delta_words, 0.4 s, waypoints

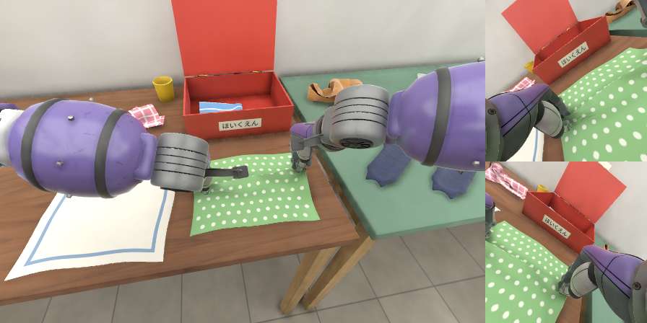R 124 375 357, 0 100 0, -17 0 98, 0, tips 14 38 125, 21 45 124, 3 49 126, -12 47 122. L -85 415 316, 0 100 0, 17 0 -99, 0, tips 16 -44 121, 21 -60 124, 5 -59 124, -12 -58 122. Base. Head 6 46. Camera 432, 0 72 70, 100 0 0

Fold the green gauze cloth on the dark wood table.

R right 0t503516495i499494498m501494498r500500500 L up 5 close 1t500496499i500504499m500503500r500502500
